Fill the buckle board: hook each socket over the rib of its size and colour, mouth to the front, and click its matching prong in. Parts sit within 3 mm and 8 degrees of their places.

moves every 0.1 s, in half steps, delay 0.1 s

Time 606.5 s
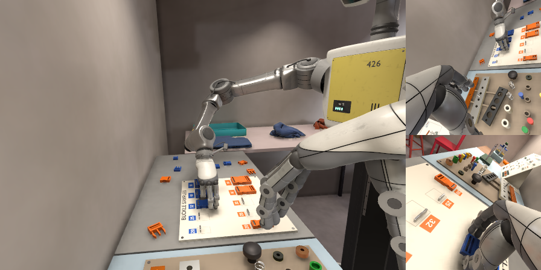C514 R508598413501600500506500400046t513518634i525581636m507581636r489546562e528508509 L537539296500600500574500433104t509510633i525388635m506387635r489387631e641484265

R501482502t500499500m500502500r500499506
R500472506500498500500t500501500r500498505
R501464513500494500500r500498504
R507462537500482500500
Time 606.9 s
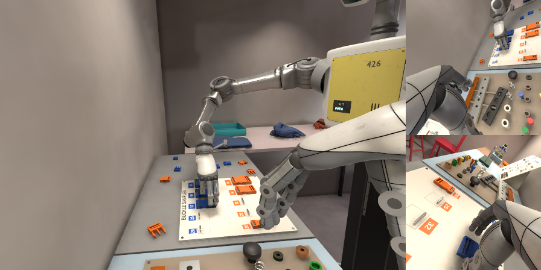C514 R508594413501600500507500400053t513516634i525585636m507585636r489544570e528506510 L537539295500600500574500433104t509510633i525388635m506387635r489387631e641484265

R509466567500468500500
R511476598500452500500
R514484620500442500500
R513494632501436498500
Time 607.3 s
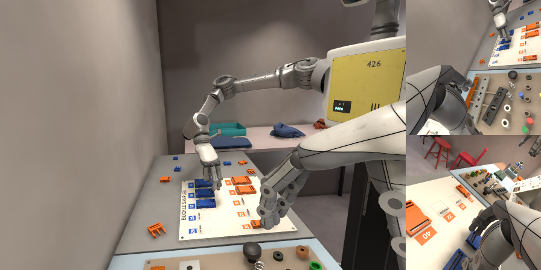C514 R510587429500600500534500406052t513517634i525585636m507585636r489543571e532504520 L537539296500600500574500433104t509510633i525388635m506387635r489387631e641484265

R513498632501434498500
R514500632501434498500
R514500632502434499500e516480525
R514502632502434499500
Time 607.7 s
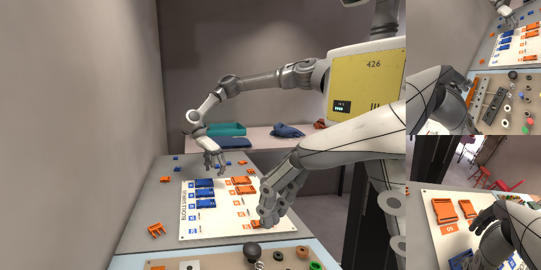C514 R513587457500600500574500432052t513517634i525585636m507585636r489543571e539503531 L537539296500600500575500433104t509510633i525388635m506387635r489387631e641484265

R514504632502434501500
R516512633502434499500
R515520630502436499500
R512526617502442499500
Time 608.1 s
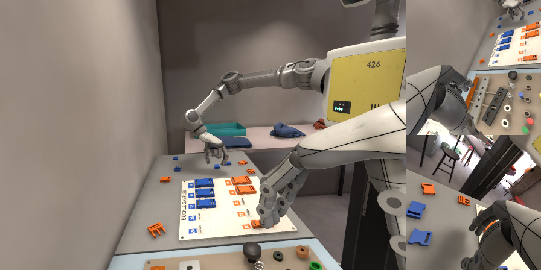C514 R516589485500600499597500474052t513517634i525585636m507585636r489543571e544498537 L537539296500600500574500433104t509510633i525388635m506387635r489387631e641484265

R511528600502450499500
R509524567502466499500
R505516536504482501500
R502508515
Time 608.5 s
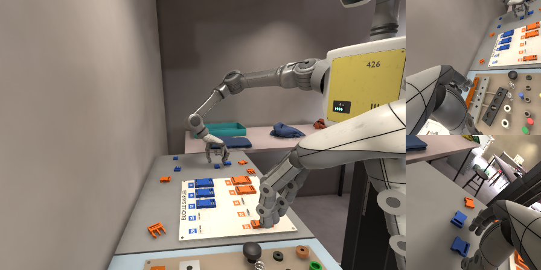C514 R517594503500600499600500505052t513517634i525585636m507585636r489543571e547498540 L537539296500600500575500433104t509510633i525388635m506387635r489387631e641484265

R503502505502498501500
hold
hold
R502510499t500502500i500498500m500498500
R502520499t501505500i500495500m500494500
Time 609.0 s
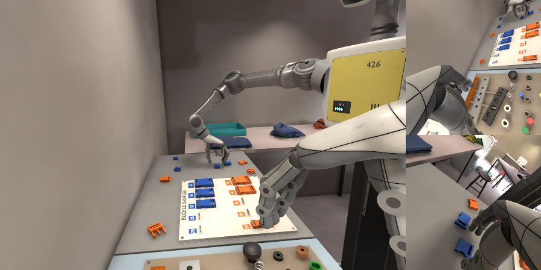C514 R517595504500600500600500507052t513517634i525585636m507585636r489543571e547498540 L537539296500600500574500433104t509510633i525388635m506387635r489387631e641484265

R502522501i500495500
R502520501t501504500i500495500m500494500
R502516499t501504500i500495500m500494500
R502510499i500495500m500494500
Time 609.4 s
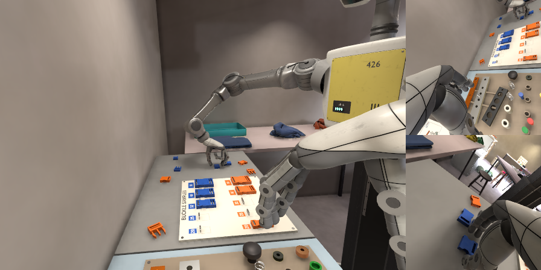C514 R517600504500600500600500507041t514521634i525579636m507579636r489543571e546501539 L537539296500600500574500433104t509510633i525388635m506387635r489387631e641484265

R502504501t501503500i500494500m500494500
Rt501504501i500494500m500494500
Rt501504500i500494500m500494500
Rt501505500i500494500m500494500
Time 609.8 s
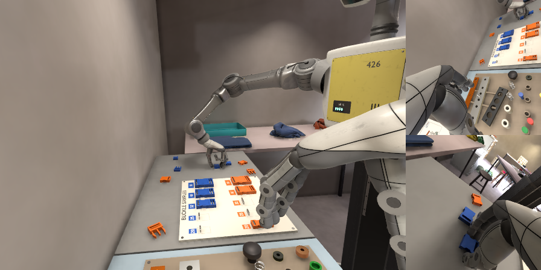C514 R518601504500600500600500507030t514526634i525572636m507571636r489543571e546502539 L537539296500600500574500433104t509510633i525388635m506387635r489387631e641484265

Rt500501500i500494500m500499500
Rt500503499i500498499m500498499
Rt501509498i500498499m500497498r500500499
R502498501t501513497i499497498m500495498r500500497
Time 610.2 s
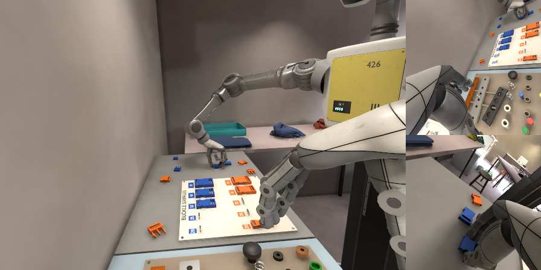C514 R518601504500600500600500507026t514526635i526567636m507568636r489543571e546502539 L537539296500600500575500433104t509510633i525388635m506387635r489387631e641484265

R502488501t501514497i499495498m499494498
R502476499t501513497i499494498r500500497
R501462496500502500500t501512498r500500497e501476502
R501452488500506500500t501512498r500500497e496476499
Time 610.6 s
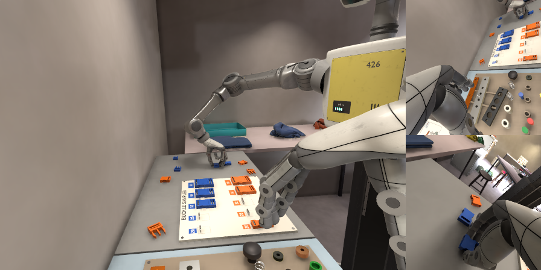C514 R518599504500600500600500507024t515528634i525568635m507568636r489543568e546500539 L537539296500600500574500433104t509510633i525388635m506387635r489387631e641484265

R498448462500514500500t501512498r500500497e493478494
R493452432500524500500t501512497r500501497
R489464402500536500500t501512497r500501497
R485480378500544500500t501512497
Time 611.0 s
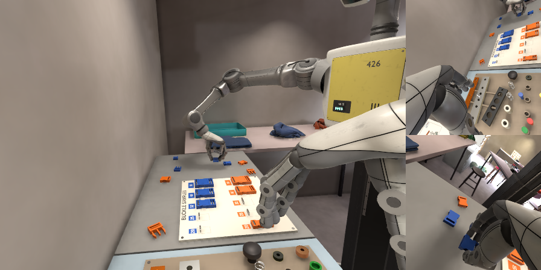C514 R517589496499600500600501497024t515528634i525568635m506568636r489544564e545495539 L537539296500600500575500433104t509510633i525388635m506387635r489387631e641484265

R484492367498548499500t501512497r500501498
R485496363498550499500t501512497
R486498366498550499500t500512497r500501499
R486498366498550501500t500512497r499502499
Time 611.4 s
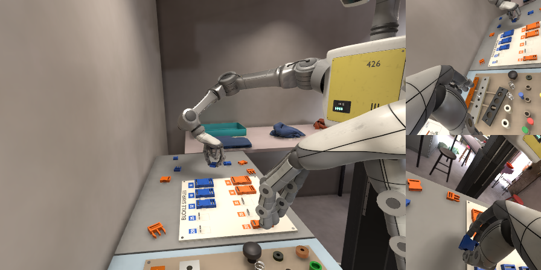C514 R513586468500600501593500463024t515528634i525568635m506568636r489545561e538500530 L537539296500600500574500433104t509510633i525388635m506387635r489387631e641484265

R486500366498550501500t500512497
R484500365498548501500t500512497
R485500363498550501500t500512497e468518434
R485500363497550503500t500512497
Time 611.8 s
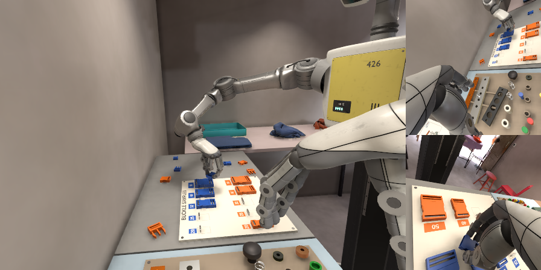C514 R509586439501600501574500432024t515528634i525568635m506568636r488547560e531505518 L537539296500600500574500433104t509510633i525388635m506387635r489387631e641484265

R484500365497550503500t500512497
R484504365498550501500t500512497
R484514365498550501500t500512497
R486524368499548504500t500512497
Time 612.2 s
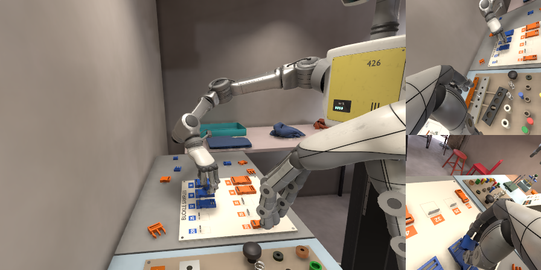C514 R505587410501600501544500410024t515528634i525568635m506568636r488547560e525507503 L537539296500600500574500433104t509510633i525388635m506387635r489387631e641484265

R486528380499544504500t500512497
R489530400497538503500t500512497
R493526434497526503500t500512497
R496518468497512503500t500512497
